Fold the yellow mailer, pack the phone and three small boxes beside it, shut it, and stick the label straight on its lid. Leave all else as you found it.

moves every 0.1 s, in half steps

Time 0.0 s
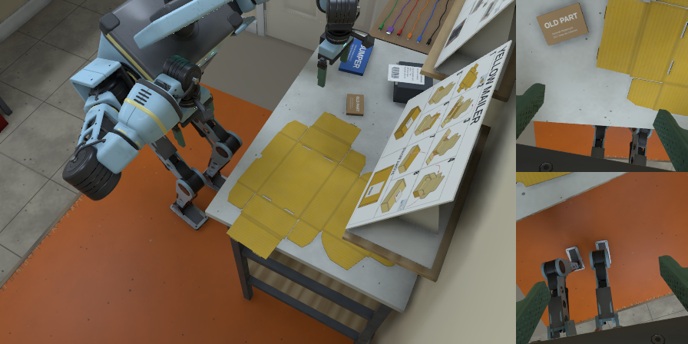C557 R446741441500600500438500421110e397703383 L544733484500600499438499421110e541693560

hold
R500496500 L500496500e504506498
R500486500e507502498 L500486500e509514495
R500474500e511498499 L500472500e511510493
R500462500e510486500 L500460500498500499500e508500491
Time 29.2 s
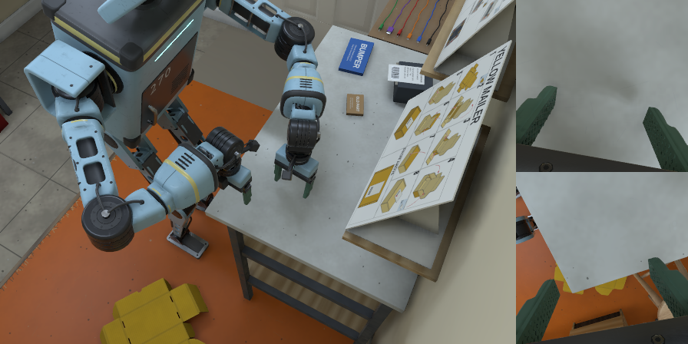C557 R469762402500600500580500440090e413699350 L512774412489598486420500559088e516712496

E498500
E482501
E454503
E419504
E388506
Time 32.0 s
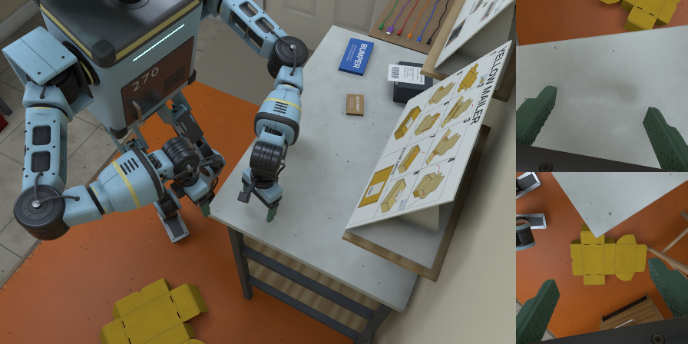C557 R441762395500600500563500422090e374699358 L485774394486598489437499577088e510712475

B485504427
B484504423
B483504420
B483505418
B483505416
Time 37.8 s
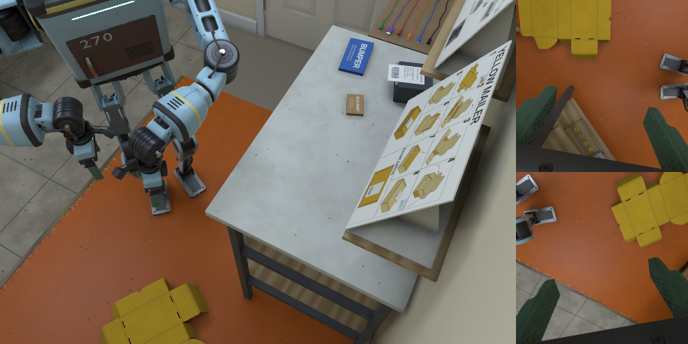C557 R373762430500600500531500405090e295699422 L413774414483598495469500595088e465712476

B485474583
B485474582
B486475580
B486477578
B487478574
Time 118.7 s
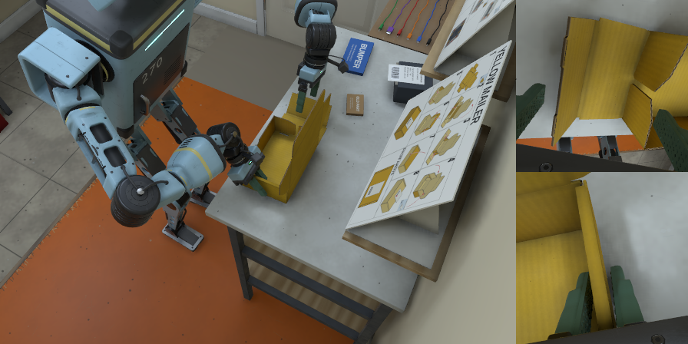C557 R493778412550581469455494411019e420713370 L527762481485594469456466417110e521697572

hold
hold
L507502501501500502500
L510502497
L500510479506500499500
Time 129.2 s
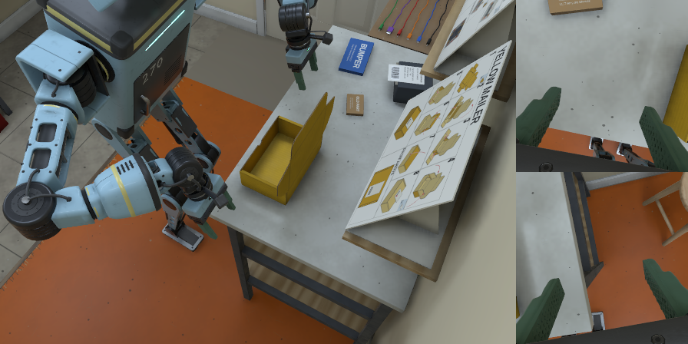C557 R465752375530594484453500412080e378691354 L529750495524596487453500412080e519687579

R435502401506500510500
R437498400506500510500
R443500411505500509500
R466500448
R488502484
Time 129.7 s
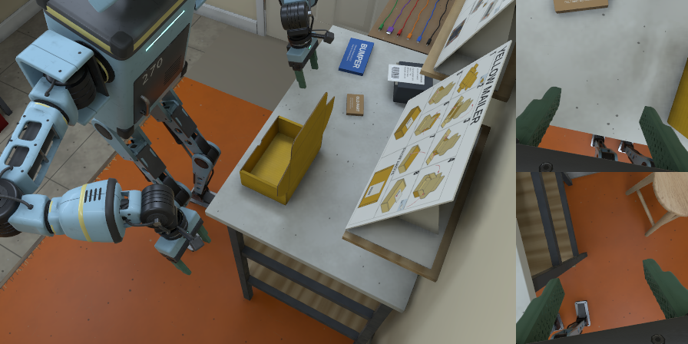C557 R450752352523597488453501412080e361690356 L530750497523597488453500412080e518687580

hold
hold
hold
hold
R498500501 L498500501
R497500502
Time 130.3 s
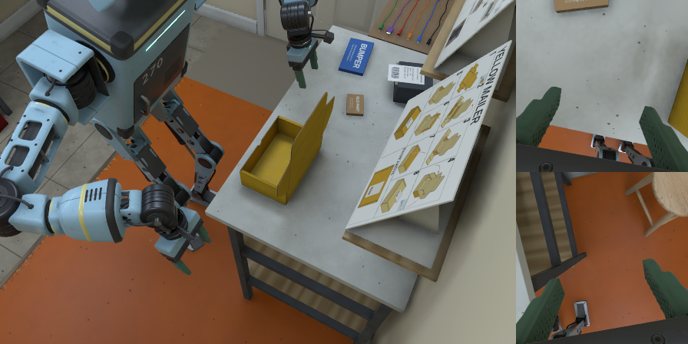C557 R450752352523597488453500412080e361690356 L530750498522597488453500412080e518687580

hold
hold
L501502502
hold
B502502500
B507506500
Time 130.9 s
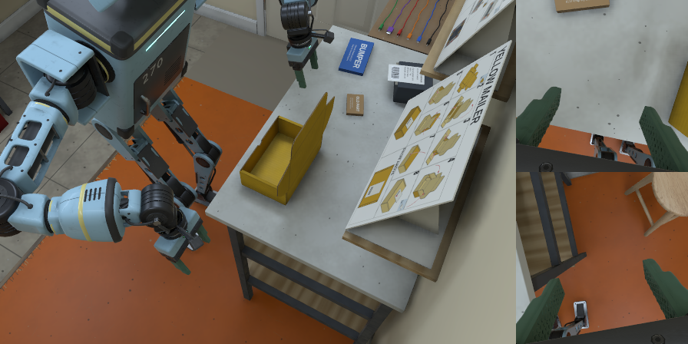C557 R450752353523597488453500412080e361690356 L530750498523597488453500412080e518687581

B515513500
B524519500
B531525499
B536530499
B540533499
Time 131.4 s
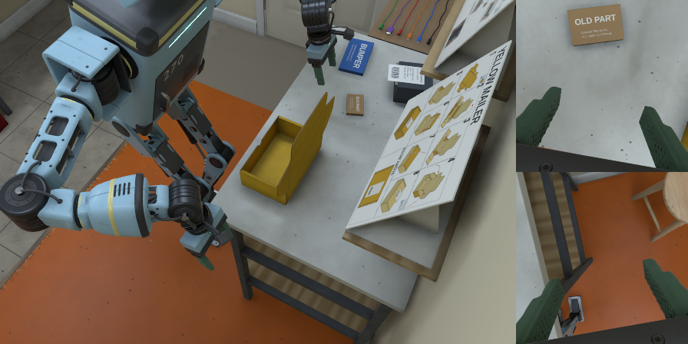C557 R467752355523597488453500412080e377690359 L547750500523597488453500412080e535687583

B542534500
B542535500
B540534500
B537531499
B532526499
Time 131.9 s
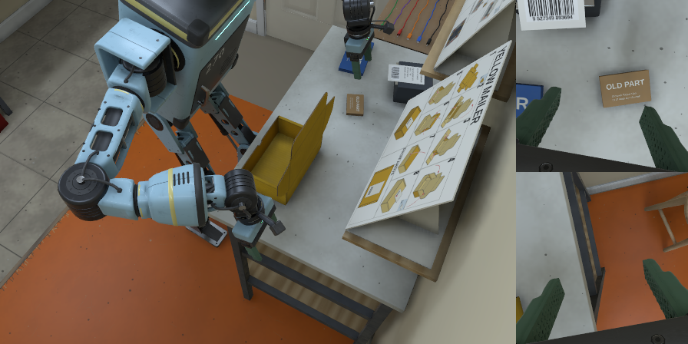C557 R493752360523597488453500412080e405690364 L573750505522597488453500412080e563687588

B526521500
B519516500
B511509500
R496500500500500500500 L496498500
hold
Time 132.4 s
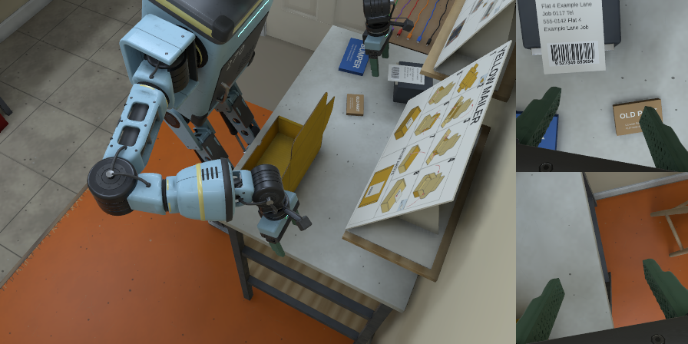C557 R507752362523597488453500412080e417690366 L587751507522597488453500412080e575687590

hold
R500500500
hold
hold
hold
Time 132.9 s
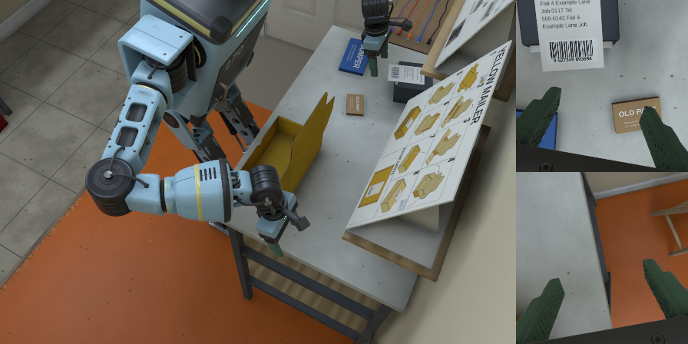C557 R506752362523597488453500412080e416690366 L586750507522597488453500412080e574687590

hold
R500498500 L500498500
hold
R500498500e499508498 L500498500e503508501
Re499516498 Le504514502
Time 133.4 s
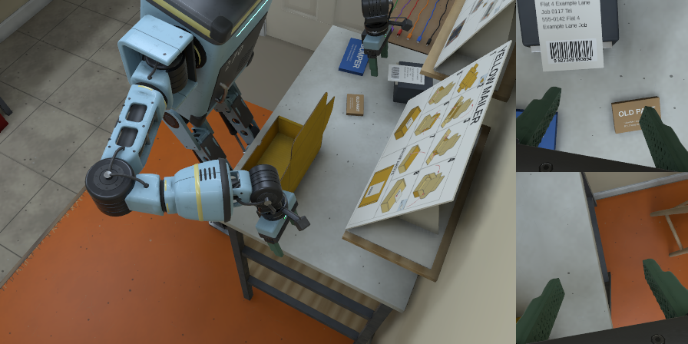C557 R506751362523597488453500412080e416690366 L586750507522597488453500412080e575687590

Re498522497 Le505518501
Re496520498 L502494499e505518501
Re498528497 Le505524501
Re498530497 Le505524501
R500498500e500534496 Le507528500
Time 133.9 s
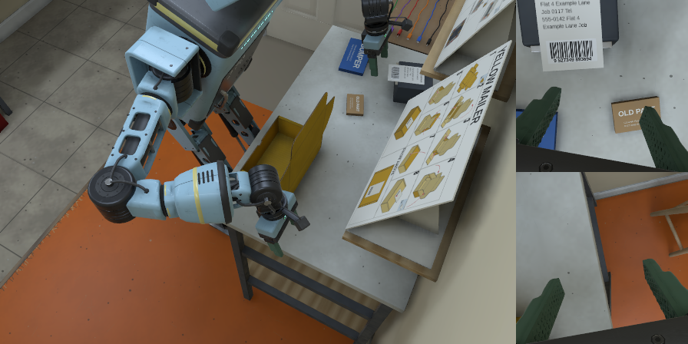C557 R506752362523597488453500412080e416697365 L586750507522597487453500412080e576693590

Re501536497 Le507532500
Re501536497 Le506530499
Re501534497 Le506526499
R500502500e502536496 Le506528499
Re503538498 L502500499e505530497
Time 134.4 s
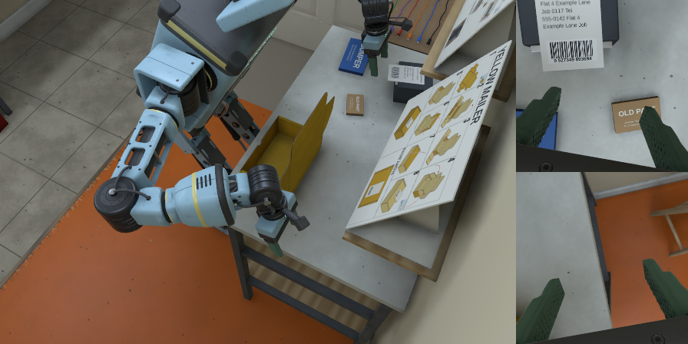C557 R506751362523597488453500412080e416706364 L586750507522597488453500412080e578701590

R498500501e503534498 Le507528496
Re505528497 Le505524497
Re505528497 Le504522495
Re507528496 Le504522495
Re507528496 Le504522495
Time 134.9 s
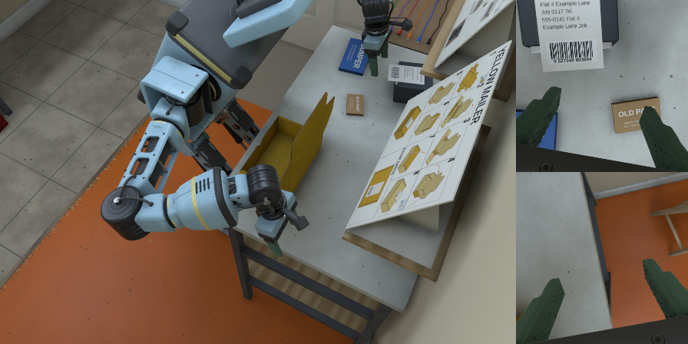C557 R505752362523597488452500412080e418715363 L586750507522597488452500412080e579708589

Re507528496 Le504522495
Re507528496 L500502500e504520495
R500502500e507524496 Le501518495
Re510528497 Le504522495
Re508524498 L501502502e503522494
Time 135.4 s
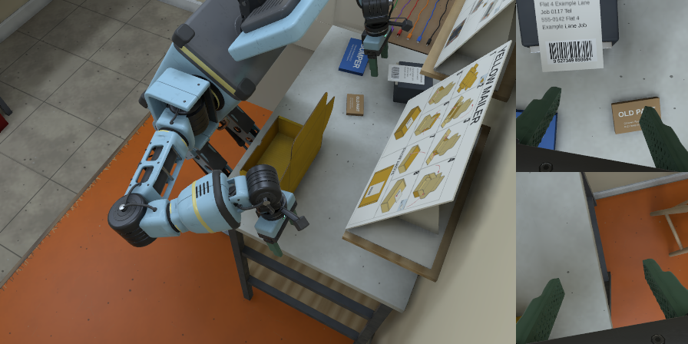C557 R505752362523597488452500412080e420722362 L586750507522597487452500412080e580714588

hold
Re502508499 Le501504497
hold
hold
hold
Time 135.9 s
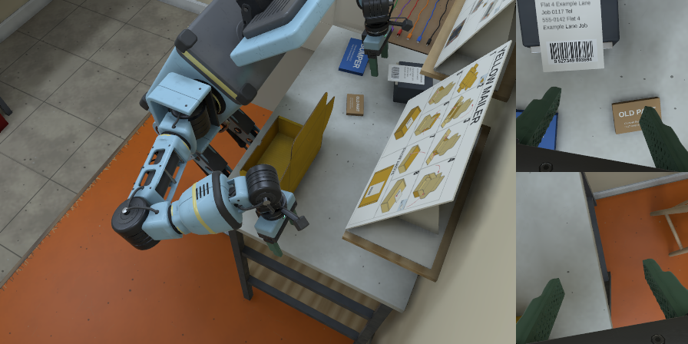C557 R505752362523597488452500412080e420724362 L586750507522597487452500412080e580715588

hold
L498514533505526501530
L495526567511554503500
L494530586512564505500
L493528585510564506500
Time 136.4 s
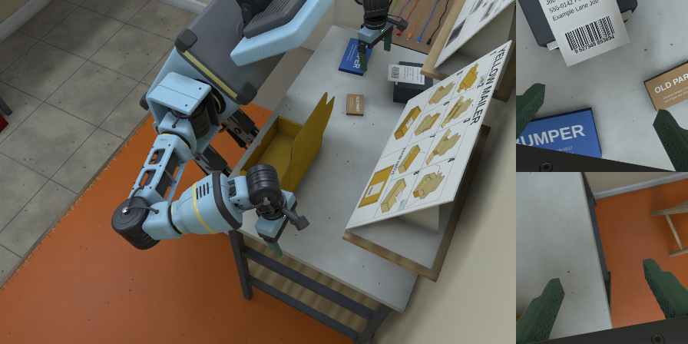C557 R506752362523597488452500412080e421724362 L585755521516598487424504435110e574720600

R500502500 L494528582512566505500
L494530582512566505500
L495530584512566505500
L496530585512566505500
L496528585514564504500
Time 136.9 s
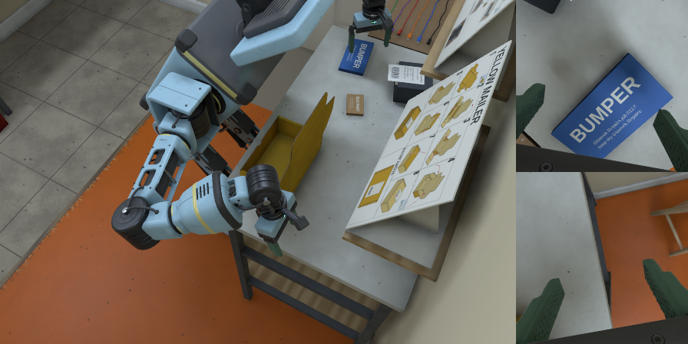C557 R506752362523597488452500412080e420724362 L584763544505600492401504491110e558725617

L496528585514564504500
L496528585512566505500
L497526580512562505500e447510532
L498518549508538502500e470508520
L500506516503514501500e491506508
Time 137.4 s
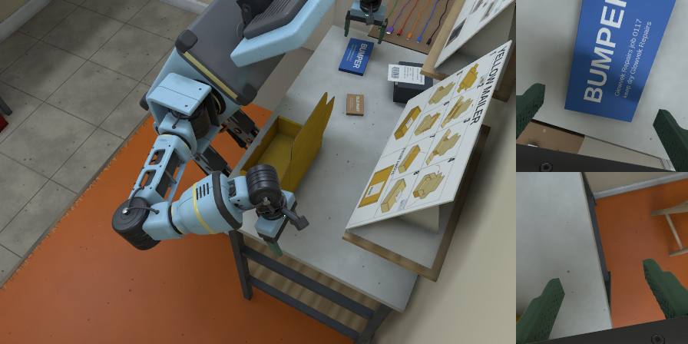C557 R506752362523597488452500412080e421725362 L583769561500600500407500537110e544727626

hold
L500500500
L498502497
L490514478
L480524461
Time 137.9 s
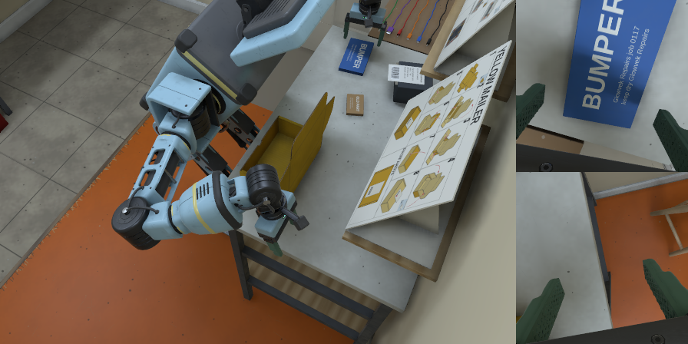C557 R506752362523597488452500412080e421724362 L582770560500600500407500537110e545727626

L475530452500498500500
L476532454
L485538469
L494542490500500500496
L500530500
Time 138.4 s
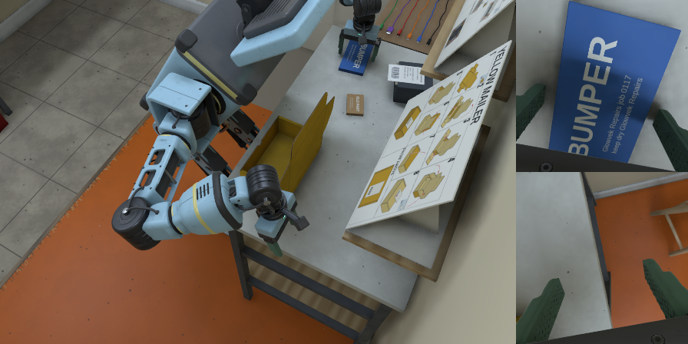C557 R506752362523597488452500412080e421724362 L577780551500600501407500536109e551728622

L500514500500500500496
L500504500500500500496
L500502500
L500502500500500500496
hold
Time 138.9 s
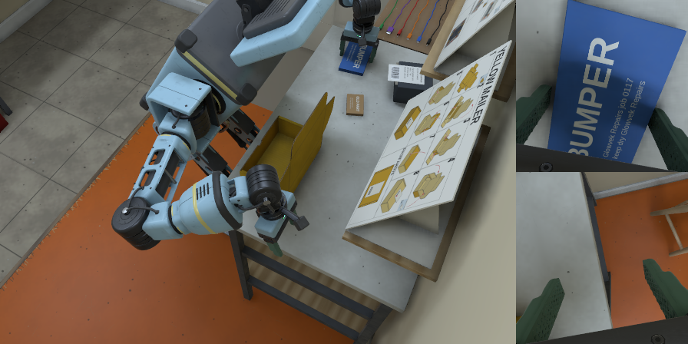C557 R506752362523597488452500412080e421724362 L578781550501600500407500536098e551728622

L500502500500500500496
hold
L498500501501500502496
hold
L500502500500500500496
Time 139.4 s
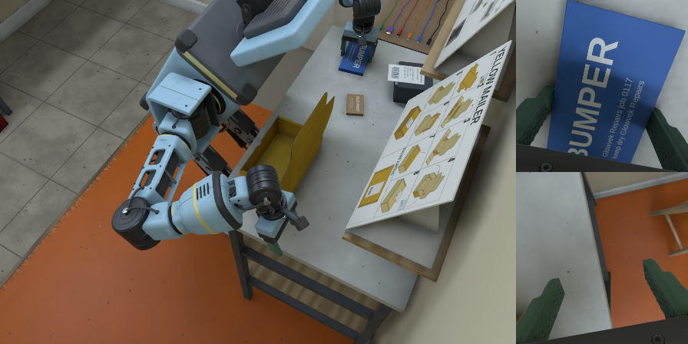C557 R506752362523597488452500412080e421724362 L577781551500600500407500536088e551728622

hold
L500502500500500500496
hold
L500502500500500500496
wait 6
L500478500
L500456493
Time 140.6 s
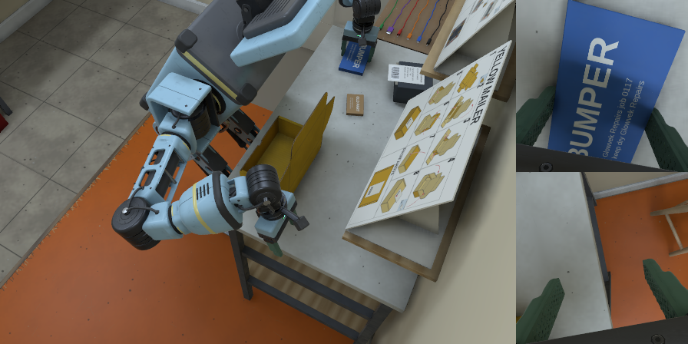C557 R506752362523597488452500412080e421724362 L577780551500600500407500536086e551728622

L496448456499502503500
L490452418498504504500
L485456401498504504500
L477458400
L468458403
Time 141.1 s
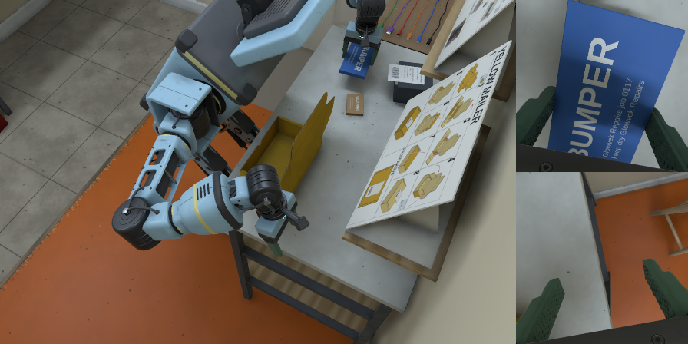C557 R506752362522597488452500412080e421724362 L574767531498600499408499538086e569725607

L456458407
L445458412499502498500
L436460419
L428462426497502499500e537462400
L421466430497504502500e530456403
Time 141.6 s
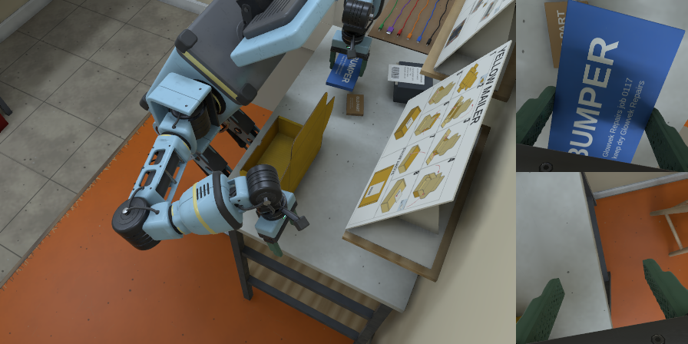C557 R506752362522597487452500412080e421725362 L559756508499600498408500539086e584718579

L416470433495506503500
L413474432493508504500
L414482430491510505500
L416488426488512507500
L419496419487514510500
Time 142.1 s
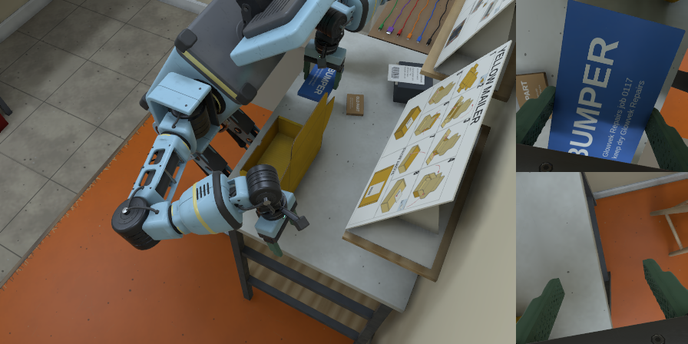C557 R506752362523597488452500412080e421724362 L536750489496600492411500547086e587709551

L426502411485514511500
L432504405488512511500
L436504403492508509500
L438502404
L441504405500500500500
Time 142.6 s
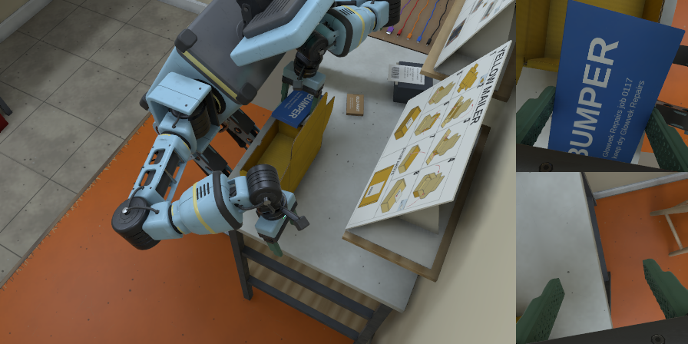C557 R506752362522597487452500412080e421724362 L517750465487598485416497554086e582709522

L447508403502496496500
L455518401502494496500
L470530400500494496500e446500422
L487546404500496493500
L499568438506498490500
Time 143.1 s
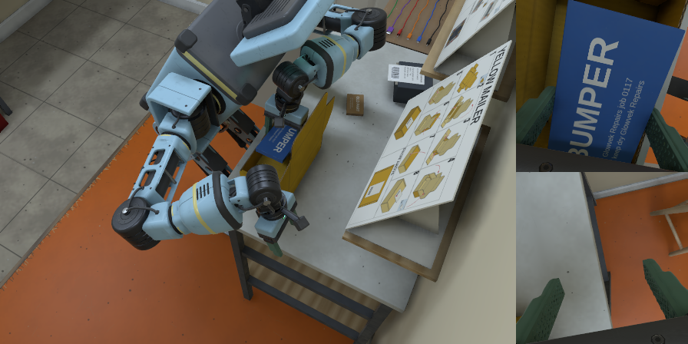C557 R506752362522597488452500412080e421724362 L506757439492599488414499551086e567709498

L503590477512500489500
L505598497515500489500
L504592500516500491500e485560474
L503566501510500494500e489556481
L500540500e495534491
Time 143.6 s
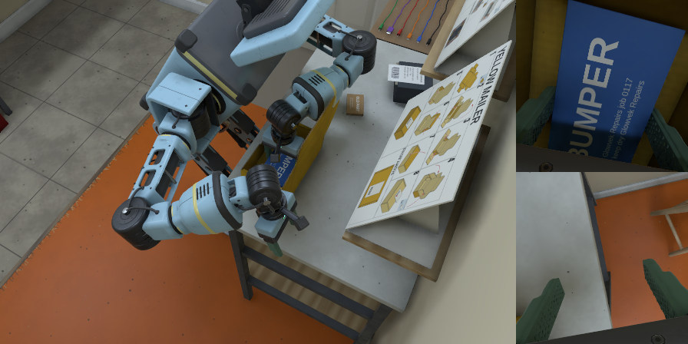C557 R506752362523597488452500412080e421725362 L507779436500600501414499550086e562721490

L500516500e499510498
hold
hold
L501508502500500500510
hold
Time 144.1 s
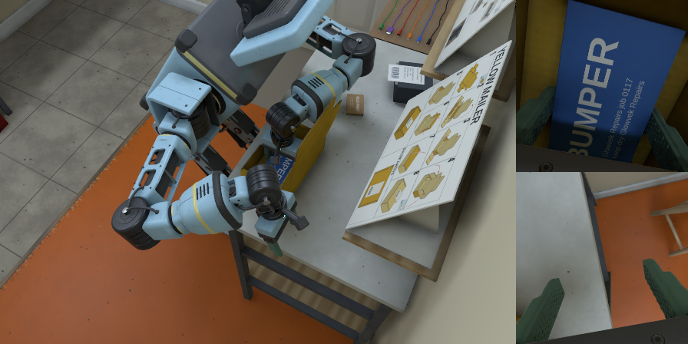C557 R506752362523597488452500412080e421724362 L506780437500600500414500551092e562722489

hold
hold
L503500498500500500500
L503462498493500504500
L502416499486500508500
L500390500483500510500
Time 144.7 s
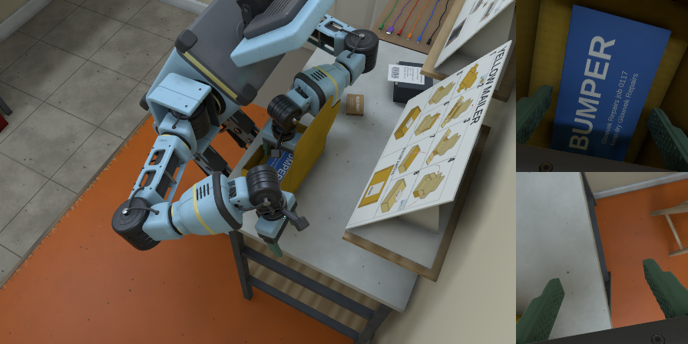C557 R506752362523597488452500412080e421724362 L507772436497600495414500550096e564719492

Re500502500 L500392507484500512500e523454533
L501424546487502514500
L504456588493504516500
L520470608499504514500
L537472605501504511500
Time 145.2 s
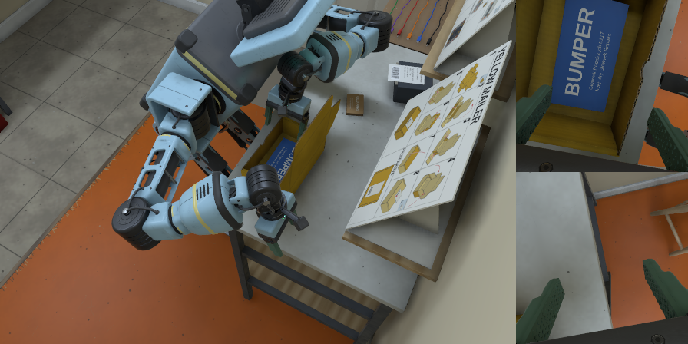C557 R506752362523597488452500412080e421725362 L509753452485598485415495552096e575714507

L554476598502502503500
L565480594501502495500e547496602
L577490590499502487500e539494609
L586500582496502481500e532500613
L598514566494500478500
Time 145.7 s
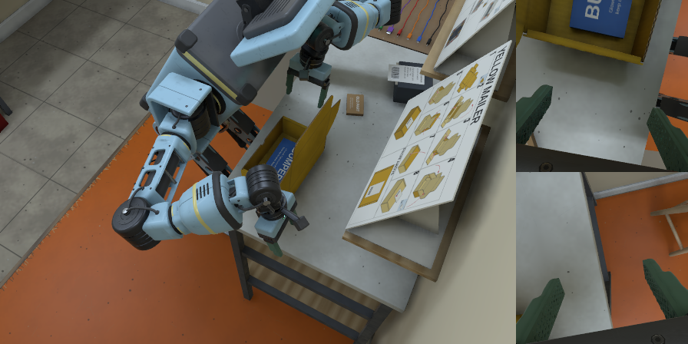C557 R506752362523597488452500412080e421725362 L524749474489598484416500554096e587715535

L607524550492500474500
L612532531495500475500
L614536513496500477500
L615538499498500480500
L615540492501500481500e498524549
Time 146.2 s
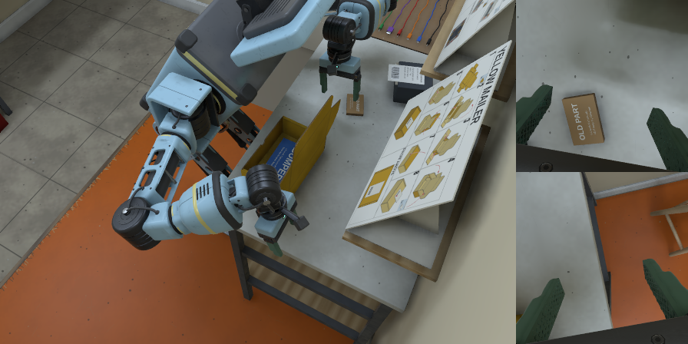C557 R506752362523597488452500412080e421725362 L556757483511597478418522553096e589723558

L617540486503500485500
L614538481504500486500
L613538479503500489500
L613534477504500491500
L613532477506500494500
